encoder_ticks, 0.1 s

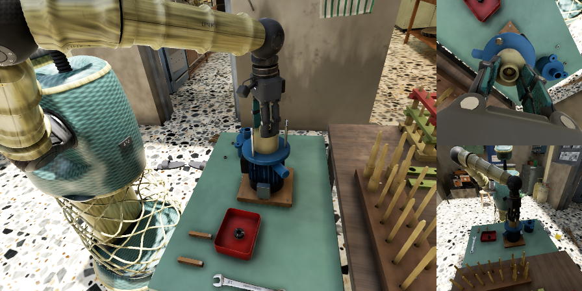R joints 133 13 56 92 -46 -73 19, 716 80 240, -1 0 -100, -65 76 0, 44. Torso joints 447. Camera 891 -493 597, -42 71 -57, 89 43 -13
3564,2193,2690,3097,1525,1220,2260,44,447

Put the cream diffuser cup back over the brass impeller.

3564,2193,2690,3097,1525,1220,2260,56,447
